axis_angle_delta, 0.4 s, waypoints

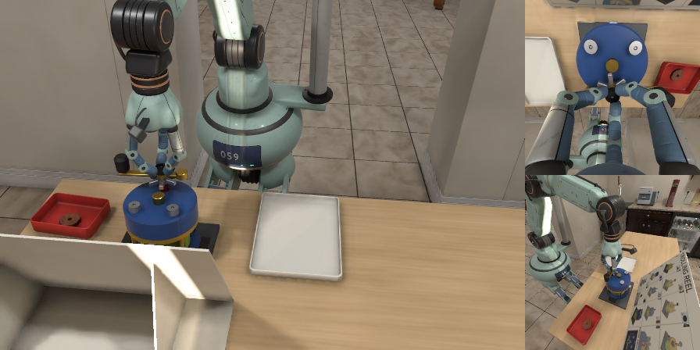R 531 2 183, 0 -1 -100, -38 -92 1, 16, tips 0 -16 145, 16 4 145, -11 12 146. Base. Camera 1197 334 661, -80 -18 -57, -22 98 0

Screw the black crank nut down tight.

position: 0.0 0.1 0.1; rotation: 0.00 0.01 -1.00 10.7; gripper: 0.1; thumb: 0.0 1.3 -0.6; index: -2.0 -0.2 -0.9; middle: 1.1 -2.0 -1.0
